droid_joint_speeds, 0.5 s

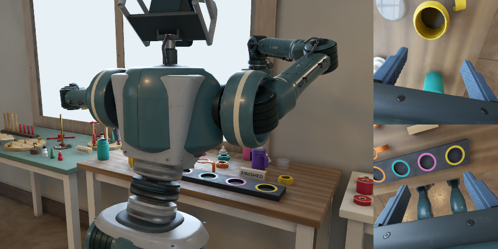R joints 114 19 -95 78 -68 98 -121, 492 -66 330, 0 0 -100, 0 -100 0, 82. L joints 71 76 -71 75 -95 88 -97, 445 555 130, 2 0 -100, -100 9 -2, 82. Torso joints 395. Base. Camera -666 -482 483, 83 52 -19, 53 -85 0

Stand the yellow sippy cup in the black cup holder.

[0.00, 0.00, 0.00, 0.00, 0.00, 0.00, 0.00, 0.25, 0.06, -0.08, 0.04, 0.17, -0.03, 0.11, 0.60, 0.25, 0.000, 0.000, 0.000, 0.000]
